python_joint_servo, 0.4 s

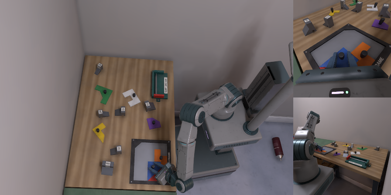R joints -25 57 35 96 99 -87 152, 522 266 21, 50 -64 -58, -79 -61 0, 31. Torso joints 526. Base. Camera 767 687 1581, -16 -47 -87, -98 19 8
arm.servo_j([-0.436, 1.000, 0.608, 1.681, 1.733, -1.522, 2.656])
arm.gripper.move(0.031)
torso.move(0.526)
base.move(0.000, 0.000, 0.000)

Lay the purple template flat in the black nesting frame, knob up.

arm.servo_j([-0.372, 0.887, 0.632, 1.767, 1.785, -1.512, 2.631])
arm.gripper.move(0.034)
